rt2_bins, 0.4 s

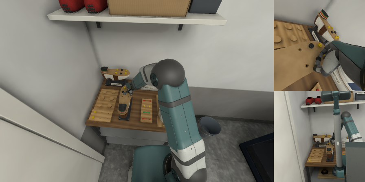R 565 288 127, 0 0 -100, 88 47 0, 6, tips 18 32 107, 18 61 109, 7 45 69. Base. Head 5 50. Camera 17 179 813, 64 6 -77, 9 -100 0

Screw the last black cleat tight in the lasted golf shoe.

0 128 128 128 128 128 128 224 125 117 131 127 140 131 128 128 128 128 128 128 128 128
